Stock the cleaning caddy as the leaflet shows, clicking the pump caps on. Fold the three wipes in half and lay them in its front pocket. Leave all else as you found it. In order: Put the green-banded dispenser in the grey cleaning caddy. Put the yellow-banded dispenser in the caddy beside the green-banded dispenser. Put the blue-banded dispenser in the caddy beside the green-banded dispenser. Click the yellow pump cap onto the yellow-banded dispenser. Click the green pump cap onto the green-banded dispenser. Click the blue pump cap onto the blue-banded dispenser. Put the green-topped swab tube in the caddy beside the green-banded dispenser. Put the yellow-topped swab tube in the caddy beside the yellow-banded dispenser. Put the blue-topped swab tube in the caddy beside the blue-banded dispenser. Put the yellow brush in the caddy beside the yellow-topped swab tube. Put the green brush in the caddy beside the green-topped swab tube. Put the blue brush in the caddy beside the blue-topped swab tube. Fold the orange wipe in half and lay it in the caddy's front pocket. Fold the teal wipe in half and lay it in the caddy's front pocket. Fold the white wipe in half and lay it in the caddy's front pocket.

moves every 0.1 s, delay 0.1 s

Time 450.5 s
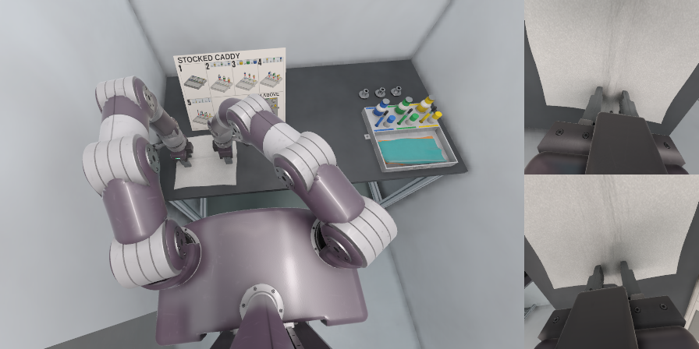C566 R465715364500600500491500600033e493604329 L421715360500600500509500400033e429594332 E494566

hold
L501501499500500500497
hold
R501502498499500501494 L501502498500500500495
hold
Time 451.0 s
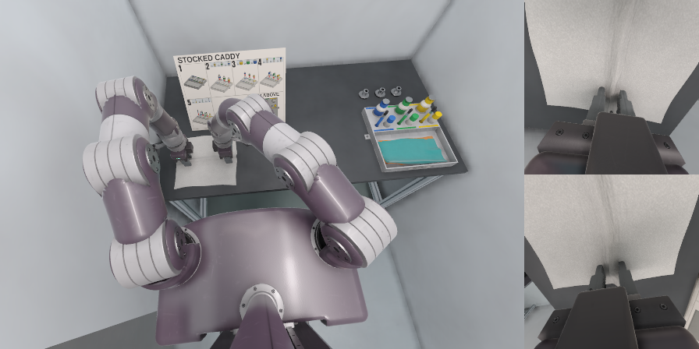C566 R465715364500600501491499600021e493604329 L421715360500600500509500400021e429594332 E494566

R502502499500500500493 L501502498500500500494
hold
R501502498499500500493 L501502499500500500492
R501502498499501500493 L501502499500500500492
L501502499500500500495
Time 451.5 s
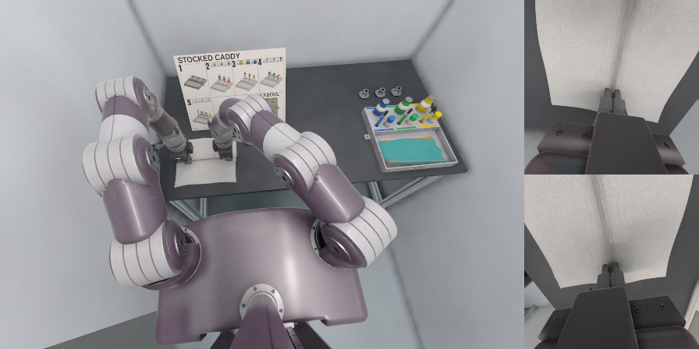C566 R465715364500600500491500600006e493604329 L421715360500600500509500400005e429594332 E494566

R502502499500500500500
L501501499
hold
L501502499
hold
hold
hold
hold
hold
hold
hold
hold
hold
hold
hold
L501501499
hold
L501502499
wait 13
L501501499
hold
L501502499
hold
hold
hold
hold
hold
R501503499
hold
R502502499
hold
hold
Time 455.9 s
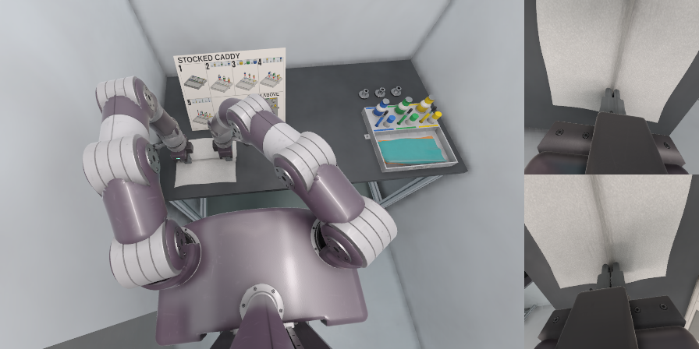C566 R465715364500600500491500600006e493604329 L421715360500600500509500400002e429594332 E494566

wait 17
R502502499500500500512
hold
hold
hold
hold
hold
R501502499500500500491
R501502499500500500491
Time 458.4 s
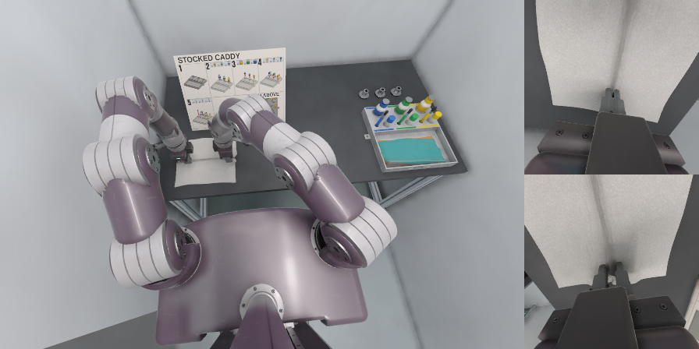C566 R465715364500600501491499600018e493604329 L421715360500600500509500400002e429594332 E494566

R501502499500500500494
hold
hold
R502501498
hold
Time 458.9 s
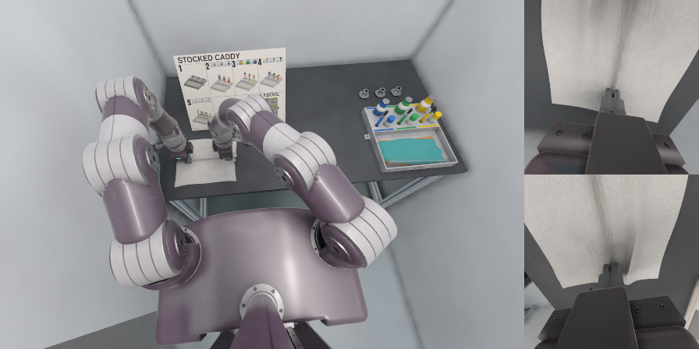C566 R465715364500600501491499600003e493604329 L421715360500600500509500400002e429594332 E494566

R502502499
hold
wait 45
R502499499 L501498499
R502495499 L501495499
R501490499 L501489499
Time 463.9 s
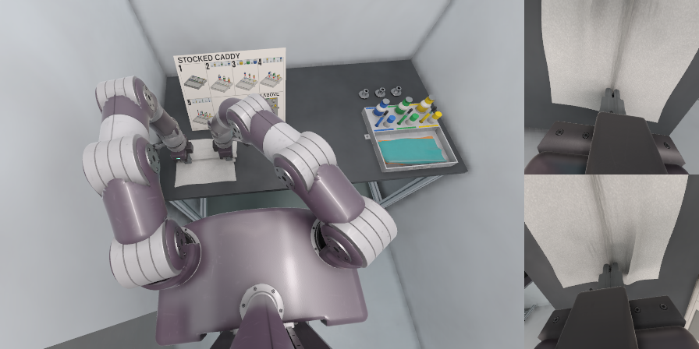C566 R465715364500600501491499600003e493604329 L421715360500600500509500400002e429593332 E494566

R502485498 L501484499
R502481498 L501481498
R502477499499500500500 L501478499
R501474499 L501474499
R502471499 L501470500
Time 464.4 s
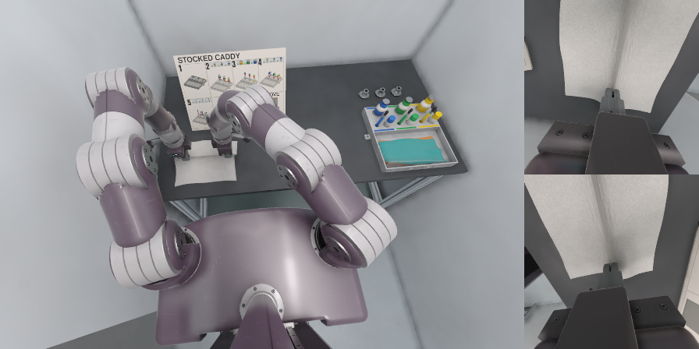C566 R465707364499600500491500600002e494596328 L422706359500600500509500400002e430586330 E494566

R502470499 L501469499
R502469499 L501469499
R502470499 L502470499
R503470500 L503470500
R505470500 L504470500
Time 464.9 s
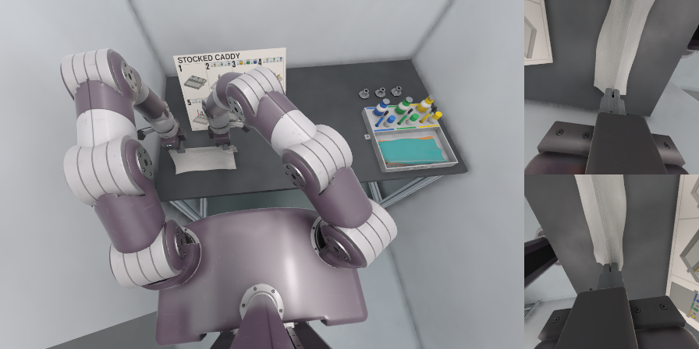C566 R465690364499600500491500600002e496583325 L422690359500600501509501400002e432573324 E494566

R507471500 L506471501
R508475500 L508474501
R509478501 L508477501
R509482501 L507481501
R507485501 L507485501
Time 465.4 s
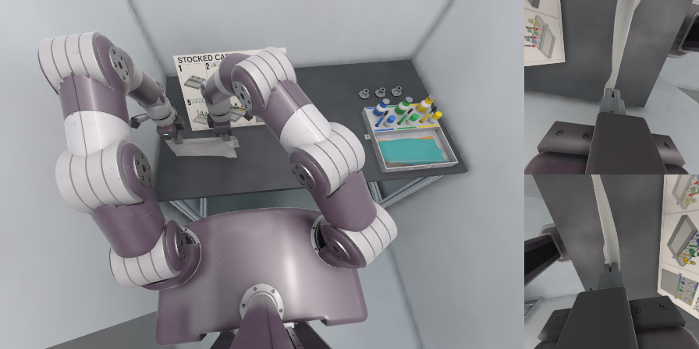C566 R469676364499600500491500600002e500572323 L425676360500600500509500400002e435562319 E494566

R505489500 L505489501
R504491500 L503491501
L502495500
hold
L501499499
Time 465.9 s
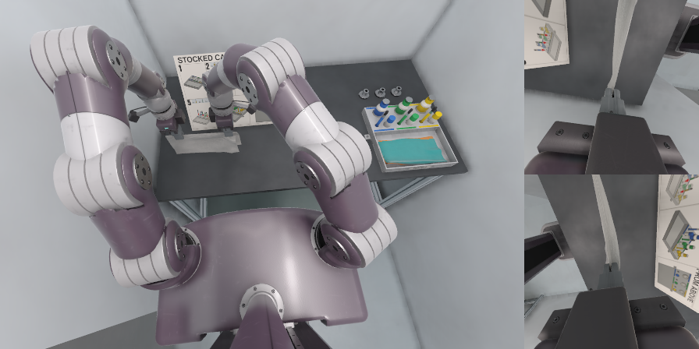C566 R471671365500600500491500600002e503568322 L427671361500600500509500400002e437559317 E494566

hold
hold
R502499499
hold
hold
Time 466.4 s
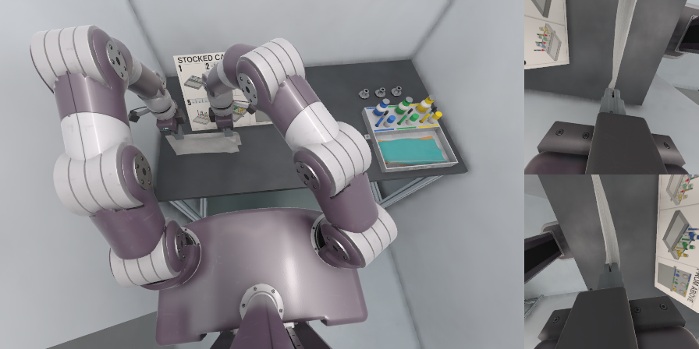C566 R471671365500600500491500600002e503568322 L427671361500600500509500400002e437559317 E494566

hold
hold
hold
hold
hold
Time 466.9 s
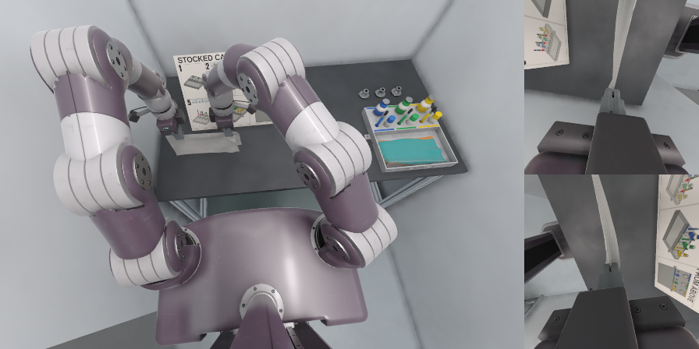C566 R471671365500600500491500600002e503568322 L427671361500600500509500400002e437559317 E494566

hold
hold
B500497500
B500490500
B500482500
B500475500
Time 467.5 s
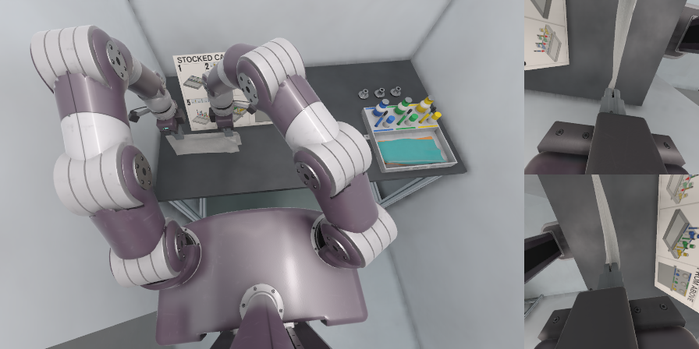C566 R471671365500600500491500600002e504568322 L428671361501600500509500400002e438559317 E494566

B500467499
B500460499
B500453500
B500448500
B500443499
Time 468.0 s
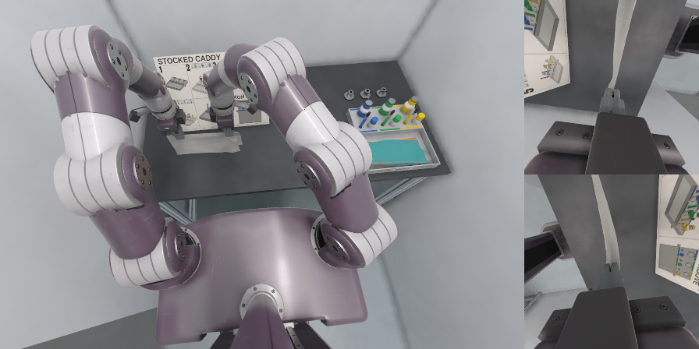C566 R471671365500600500491500600002e504568322 L428671361500600500509500400002e438559317 E494566

B500438499
B500434499
B499432499
B499431499
B500430499
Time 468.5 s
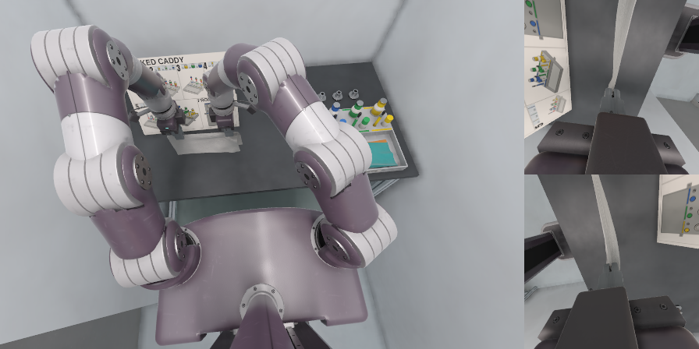C566 R471671365500600500491500600002e503568322 L427671361500600500509500400002e437559317 E494566

B500430499
B500431499
B500433499
B500436499
B500440499
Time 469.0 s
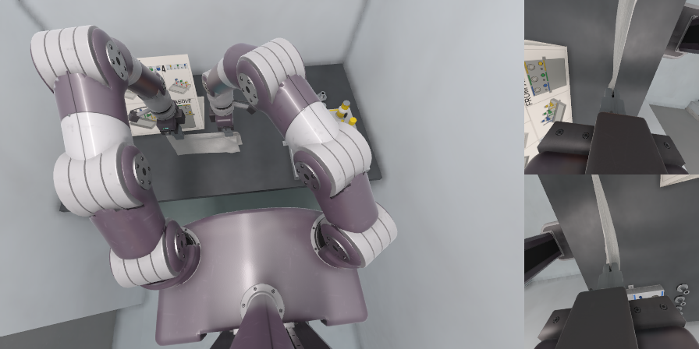C566 R471671365500600500491500600002e502568322 L427671361500600500509500400002e436559317 E494566

B500445499
B500450500
B500456500
B500463499
B500470499
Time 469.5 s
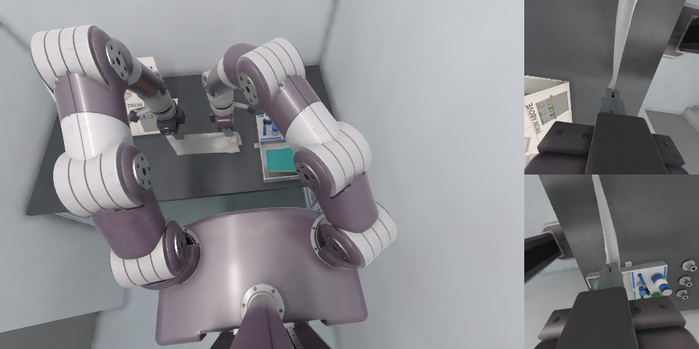C566 R470671365499600500491500600002e502568322 L426670361500600500509500400002e436559317 E494566

B500477500
B500485500
hold
hold
hold
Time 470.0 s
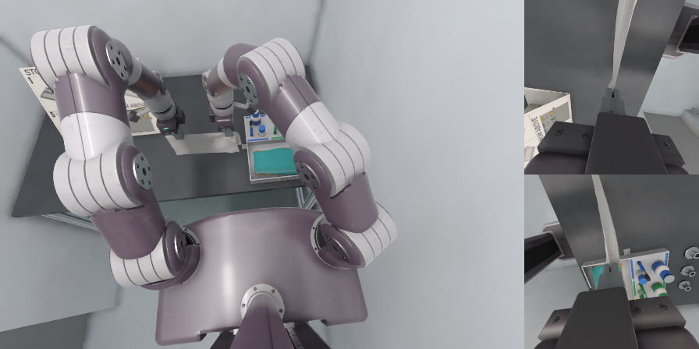C566 R470671365499600500491500600002e501568322 L426670361500600500509500400002e435559317 E494566

hold
hold
hold
hold
R505499500 L505499500
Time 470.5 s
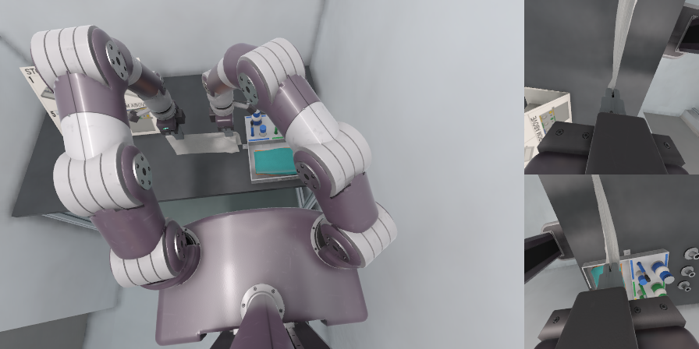C566 R471671365500600500491500600002e503568322 L427671361500600500509500400002e437559317 E494566

R509499500 L509499500
R514499501 L514499501
R519499502 L519498502
R524500503 L524498503
R528499504 L528499503
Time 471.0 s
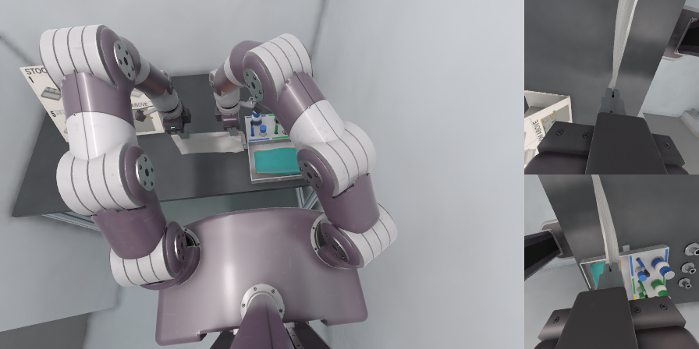C566 R476671366500600500491500600002e506567322 L433671362500600500509500400002e440559318 E494566

R533499505 L532499504
R536499505 L536499505
R538499505 L538499505
R538499506 L538499504
R537500506 L538498505
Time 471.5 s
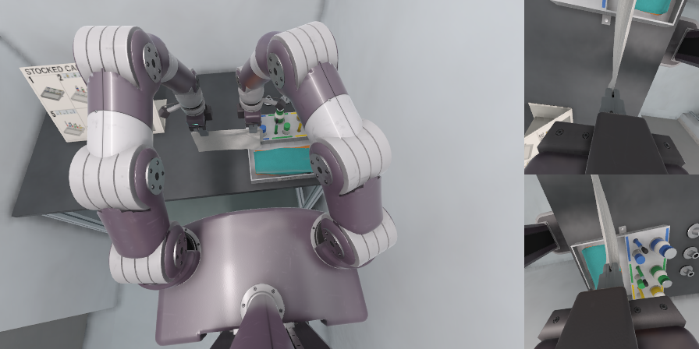C566 R494671369499600500491500600002e515563325 L450670365500600500509500400002e450560319 E494566

R537500506 L538498505
R537500505500499499500 L538499505
R537499505 L538499505
R537499506 L537499505
R537499506 L537498505
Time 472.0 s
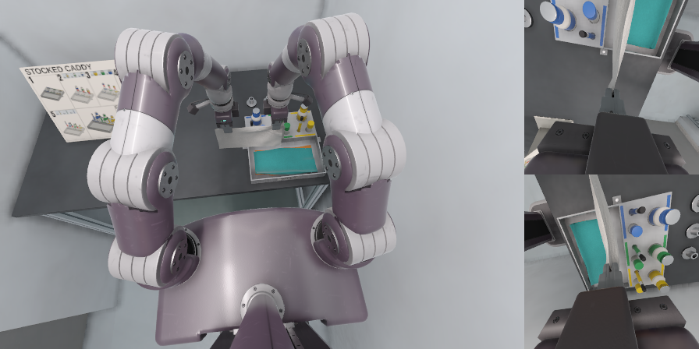C566 R514671372499600499490500600002e526562327 L471670368500600500509500400002e461562320 E494566

R537499505 L538498505
R536499505501500500500 L537499505500499500500
R532500505 L533499504
R528500504 L529499504
R523499503 L524499503
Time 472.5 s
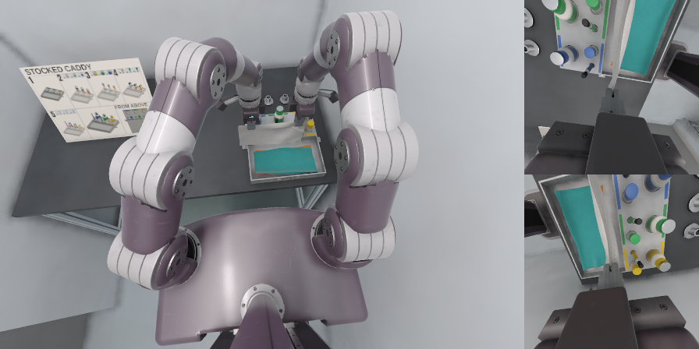C566 R534671375499600500490500599002e537561329 L490670371499600500510500401002e472567321 E494566

R518498502 L519499502
R513499502 L514499501
R509499501 L509498501
R505499500 L504499499
hold
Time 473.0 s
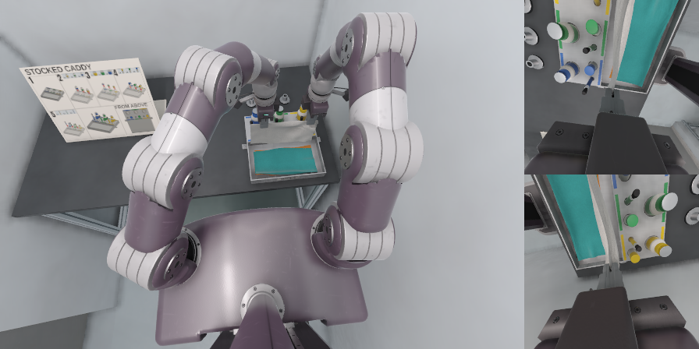C566 R543671377499600500490500600002e543562330 L500670373499600500510500401002e477571322 E494566

L499499499
hold
hold
hold
R498498499 L498499499
R497498498
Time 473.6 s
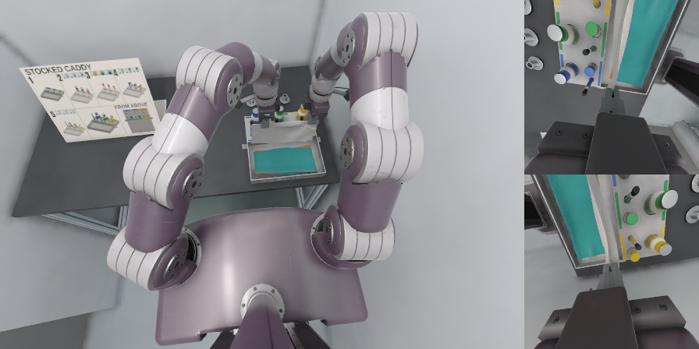C566 R544671377500600500490500600002e543562330 L501670373500600500510500401002e478571321 E494566

R498499498
hold
hold
L499499499
hold
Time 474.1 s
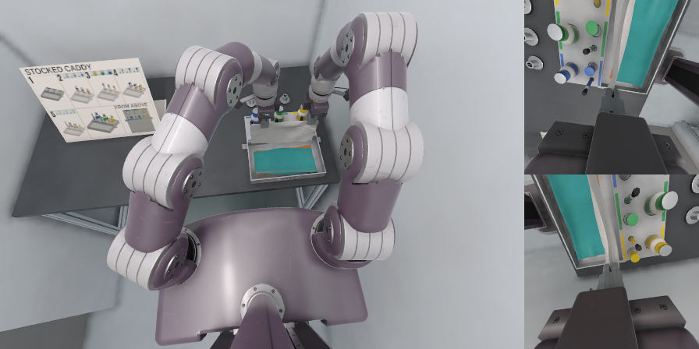C566 R544671377500600500490500600002e543562330 L500670373500600500510500401002e477571322 E494566

R499499499
R499501499 L499502499
R499505500 L499505499
R499509500 L499508499
R499511499 L499511499
R500512500500499499500 L499513500501500499500
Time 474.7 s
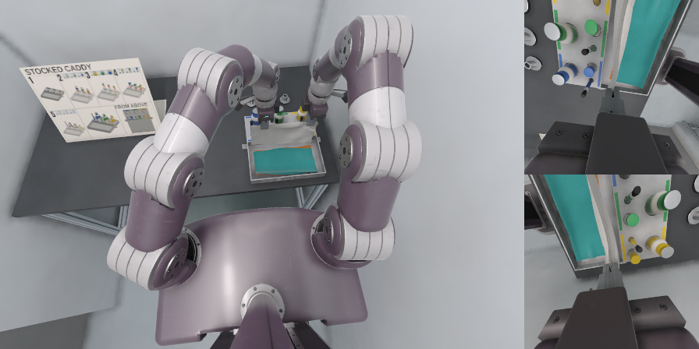C566 R543674377500600500490500600002e543564331 L500673373500600500510500401002e478572322 E494566

R500513501 L499513500
R499513502 L499513502
R498512503 L499513504
R498512504 L498512504
R499511503 L498511502
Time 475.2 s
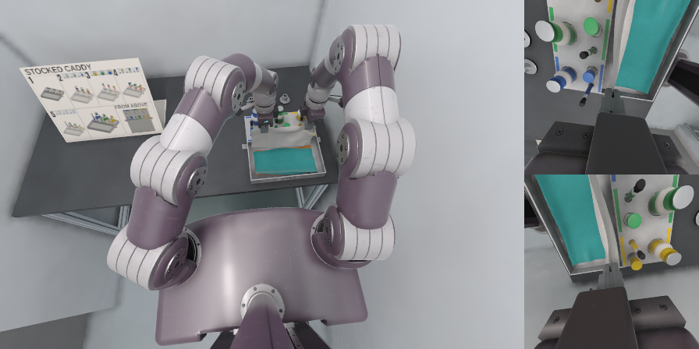C566 R543682379500600500489500599002e542570334 L500681375500600500510500401002e478578325 E494566

R500509497 L500508496
R501507490 L500506489
R501505486 L501505485
R501505485501500500500 L501505485
R501505486 L500506486501500500500
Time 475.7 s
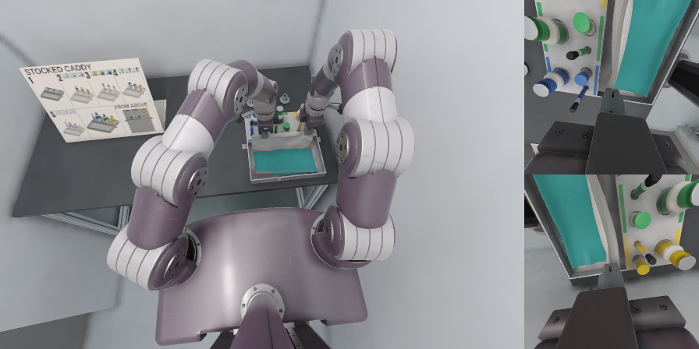C566 R544687376500600500489500599002e543572335 L501685371500600501510501401002e479579325 E494566

R501506486502500500500 L500506487502500500500
R500506486 L500506486502500500500
R501505487502500500500 L500506486
R501506487502500500500 L500507487502500500500
R501507487502500500500 L500508488502500501500
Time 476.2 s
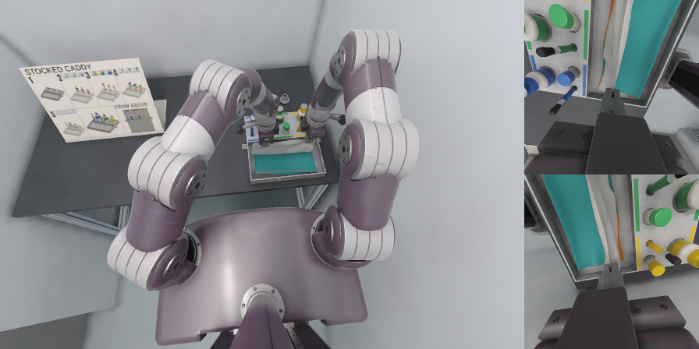C566 R545691369500600503489497599002e543571334 L501689364500600504510503401002e481578322 E494566

R501508488502500500500 L500509488502500501500
R501509488502500500500 L501509489502500500500
R501508488502500500500 L500509489502500500500
R501508488502500500500 L500509489503500500500
R500508489502500500500 L500509489503500500500
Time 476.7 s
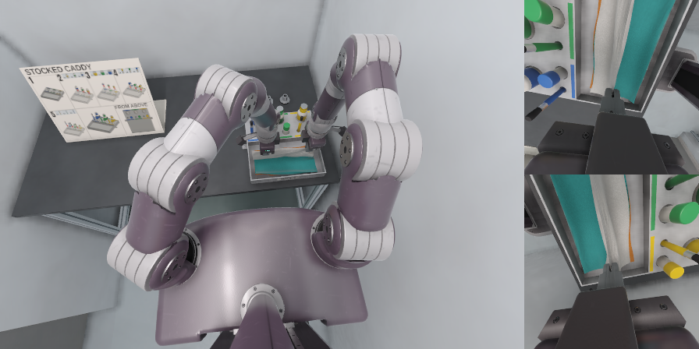C566 R545696362499600507489493599002e544573333 L502695358499600508510508401002e483579320 E494566

R500509488502501500500 L500510489502500500500
R501509489503500500500 L500510490502500500500
R500510490503500500500 L500510489502500500500
R500510490503500500500 L500510489503500500500
R500510489 L500510489
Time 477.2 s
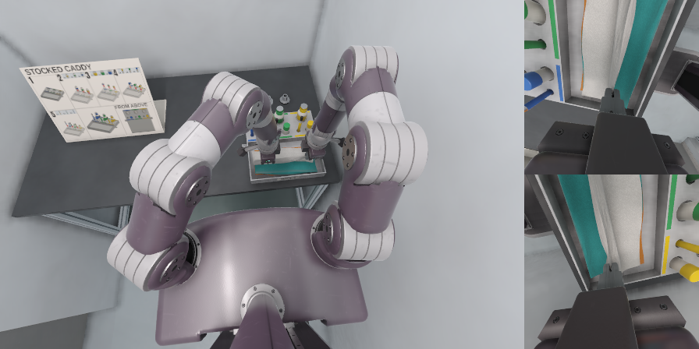C566 R546702357499599511490489599002e544577331 L502701353499599512510512401002e486581319 E494566

R500510489502500501500 L500510490502500500500
R500510490503500501500 L500510491503500500500
R501509490503500500500 L500510492503500501500
R501508491502500500500 L500509492502500501500
R500507493502500500500 L500507494502500500500
